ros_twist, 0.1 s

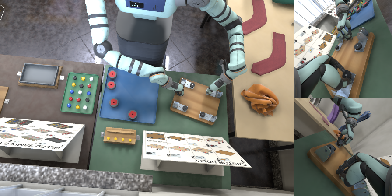R 422 244 26, 6 26 -96, 21 94 27, 0, tips 11 37 99, 20 38 104, 2 39 103. L 390 414 37, 1 0 -100, -75 66 0, 9, tips 12 -23 104, 13 -54 105, 5 -37 58. Base. Camera 841 56 1065, -33 2 -94, -13 99 6

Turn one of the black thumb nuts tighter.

right_twist: {linear: {x: 0.000, y: 0.000, z: 0.000}, angular: {x: 0.00, y: 0.00, z: 0.00}}
right_gripper: {position: 0.000}
right_thumb: {thumb_x: 0.000, thumb_y: 0.000, thumb_z: 0.000}
right_index: {index_x: 0.000, index_y: 0.000, index_z: 0.000}
right_middle: {middle_x: 0.000, middle_y: 0.000, middle_z: 0.000}
left_twist: {linear: {x: -0.010, y: -0.001, z: 0.001}, angular: {x: -0.04, y: 0.07, z: -2.01}}
left_gripper: {position: 0.000}
left_thumb: {thumb_x: 0.002, thumb_y: 0.017, thumb_z: 0.020}
left_index: {index_x: -0.003, index_y: -0.029, index_z: 0.029}
left_middle: {middle_x: 0.000, middle_y: 0.000, middle_z: 0.000}
cmd_vel: {linear: {x: 0.000, y: 0.000}, angular: {z: 0.00}}
